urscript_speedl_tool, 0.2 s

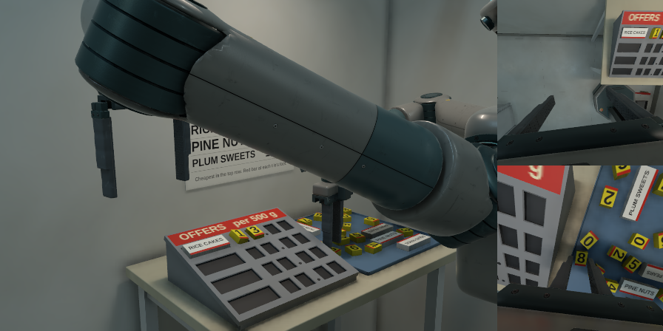R 217 463 1219, 0 100 0, 66 0 75, 36. L -162 175 739, 0 100 0, 68 0 73, 128. Base. Camera 510, 0 20 98, 100 2 0

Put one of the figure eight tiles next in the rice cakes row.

speedl(in_tool([0.007, 0.008, 0.028, 0.00, -0.01, 0.04]), a=5) # right
rq_move(179) # right
speedl(in_tool([0.000, 0.000, 0.000, 0.00, 0.00, 0.00]), a=5) # left
rq_move(0) # left
set_base([0.000, 0.000, 0.00])
